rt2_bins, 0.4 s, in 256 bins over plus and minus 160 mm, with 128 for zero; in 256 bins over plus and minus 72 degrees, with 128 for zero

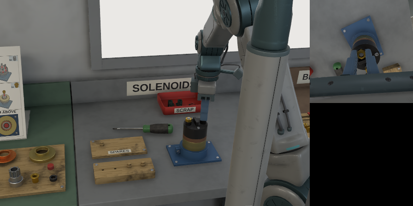R 490 99 141, 0 0 -100, -98 18 0, 16. Base. Camera -546 326 730, 88 -7 -47, -6 -100 3

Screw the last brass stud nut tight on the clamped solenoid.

0 128 128 128 128 127 62 255 128 128 128
